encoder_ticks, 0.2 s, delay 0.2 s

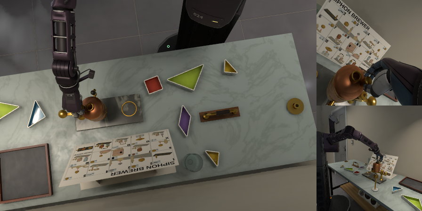R joints 120 55 -146 85 -64 25 173, 567 -323 225, 0 0 -100, 94 34 0, 14, tips 9 26 103, 20 51 104, 4 54 104, -8 35 47, -18 35 43. Torso joints 729. Base. Camera 632 10 1266, -16 -6 -98, -36 93 0
3414,2678,388,3019,1322,2337,4011,14,9,26,103,20,51,104,4,54,104,-8,35,47,-18,35,43,729,0,0,2048

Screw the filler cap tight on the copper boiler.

3414,2676,385,3018,1321,2334,4019,12,9,25,103,20,52,104,4,54,104,-8,36,47,-18,35,43,729,0,0,2048
